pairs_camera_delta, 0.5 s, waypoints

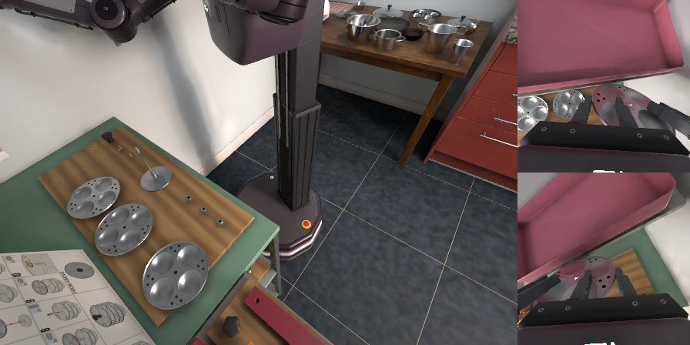R -722 -283 620, -17 92 34, -50 -38 77, 43. L -646 -203 544, -47 60 64, -56 -77 31, 43. Base. Camera 1460, -9 -63 -77

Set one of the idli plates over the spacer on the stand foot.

R: position x=+31 y=+43 z=+51 rotation rx=+0.0 ry=+3.3 rz=+3.9 grip=-1 | L: position x=+19 y=+45 z=+50 rotation rx=+1.0 ry=+3.5 rz=+4.5 grip=-1 | base forward=+0 left=+0 turn_left=+0.0
